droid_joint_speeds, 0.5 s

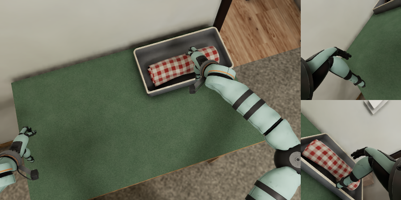R joints 102 83 -84 86 91 -50 48, 692 -363 147, 20 1 -98, 98 3 20, 81, tips 13 -10 103, 18 89 104, 3 90 105. L joints 110 88 -88 119 87 -61 71, 569 236 133, 8 -2 -100, -97 21 -9, 81, tips 13 8 104, 18 -85 106, 3 -87 105. Torso joints 133. Camera 304 -101 1041, 32 -8 -94, -28 -96 -1

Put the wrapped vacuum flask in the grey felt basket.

[0.03, 0.10, 0.02, 0.13, 0.02, -0.07, 0.05, 0.00, 0.000, 0.000, 0.000, 0.000, 0.000, 0.000, 0.000, 0.000, 0.000, 0.00, 0.00, 0.00, 0.00, 0.00, 0.00, 0.00, 0.00, 0.000, 0.000, 0.000, 0.000, 0.000, 0.000, 0.000, 0.000, 0.000, 0.000]
